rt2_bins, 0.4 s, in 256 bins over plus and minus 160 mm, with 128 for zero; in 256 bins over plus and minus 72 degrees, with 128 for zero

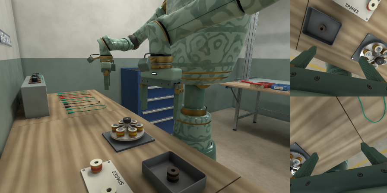R 407 -181 171, 1 0 -100, -9 -100 0, 110. L 279 275 170, 0 0 -100, 52 -86 1, 110. Base. Camera 437 715 320, -25 -94 -23, -97 25 1

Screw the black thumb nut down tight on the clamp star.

0 128 128 128 128 128 128 0 127 130 128 128 128 129 0 128 128 128
